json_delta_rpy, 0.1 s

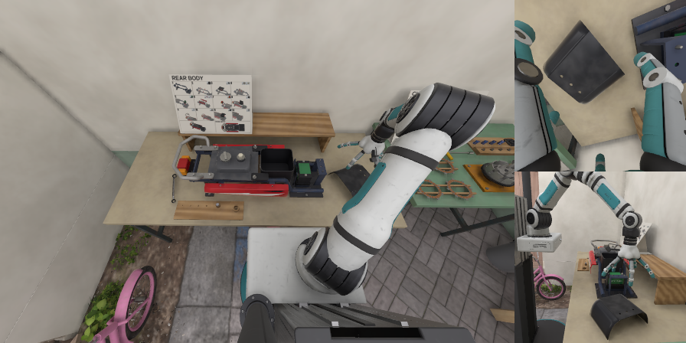R 534 -333 212, 0 0 -100, 96 26 0, 158, tips 0 -119 127, 82 -26 147, 68 94 130, -69 95 129, -78 -27 149. Base. Head 0 57. Camera 12 185 906, 54 0 -84, 0 -100 0

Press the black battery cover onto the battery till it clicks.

{"arm": {"position": {"x": -0.4, "y": 0.3, "z": 0.1}}}
